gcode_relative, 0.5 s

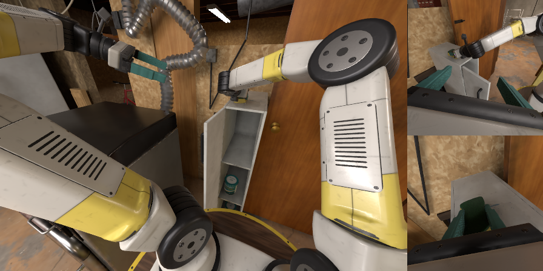R 747 138 1225, 90 -13 -41, -14 -99 0, 46. L 365 363 1380, 58 -72 -38, -82 -53 -23, 110. Camera -54 37 1426, 80 33 -51, 38 -92 0

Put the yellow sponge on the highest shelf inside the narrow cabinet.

T1 G91 G1 X15.3 Y-17.2 Z-1.0 A0.0 B0.0 C0.0 S44.6
